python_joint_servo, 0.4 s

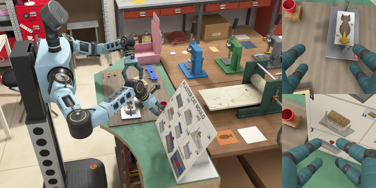R joints 68 78 -66 121 -106 62 -65, 518 -276 1008, 54 20 -82, 34 -94 0, 21, tips 19 -18 131, 19 18 131, -19 18 131, -19 -19 131. L joints 44 40 -37 110 -95 85 -125, 456 72 992, 2 -63 -78, -100 -5 1, 72, tips 19 44 131, 19 -44 131, -19 -44 131, -19 44 131. Torso joints 699. Base. Camera 237 -1409 1903, 14 81 -57, 98 -19 -2
right.servo_j([1.189, 1.361, -1.152, 2.104, -1.858, 1.081, -1.142])
right.gripper.move(0.021)
right.move_thumb(0.019, -0.018, 0.131)
right.move_index(0.019, 0.018, 0.131)
right.move_middle(-0.019, 0.018, 0.131)
right.move_ring(-0.019, -0.019, 0.131)
left.servo_j([0.761, 0.690, -0.648, 1.916, -1.651, 1.490, -2.190])
left.gripper.move(0.072)
left.move_thumb(0.019, 0.044, 0.131)
left.move_index(0.019, -0.044, 0.131)
left.move_middle(-0.019, -0.044, 0.131)
left.move_ring(-0.019, 0.044, 0.131)
torso.move(0.699)
base.move(0.000, 0.000, 0.000)

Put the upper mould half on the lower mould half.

right.servo_j([1.190, 1.360, -1.152, 2.104, -1.859, 1.082, -1.141])
right.move_thumb(0.019, -0.018, 0.130)
right.move_index(0.019, 0.019, 0.130)
left.servo_j([0.700, 0.826, -0.586, 1.692, -1.641, 1.439, -2.393])
left.gripper.move(0.073)
left.move_thumb(0.019, 0.045, 0.131)
left.move_index(0.019, -0.045, 0.131)
left.move_ring(-0.019, 0.045, 0.131)
